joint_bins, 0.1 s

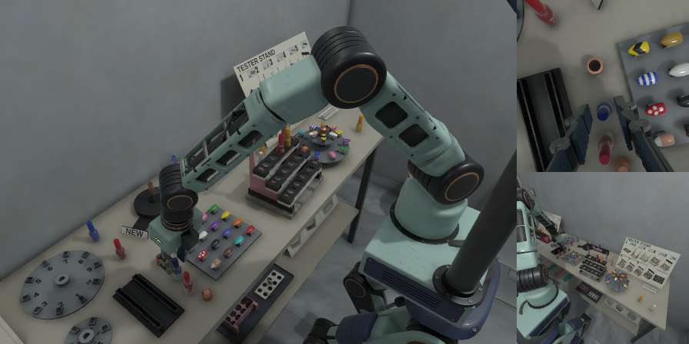R joints -54 40 -10 95 -6 36 52, 459 385 67, 24 0 -97, -1 -100 0, 33. Torso joints 313. Base. Camera -21 687 796, 46 -60 -65, -79 -61 0

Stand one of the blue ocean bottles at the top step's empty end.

128 128 128 128 128 128 128 15 128 128 128 128
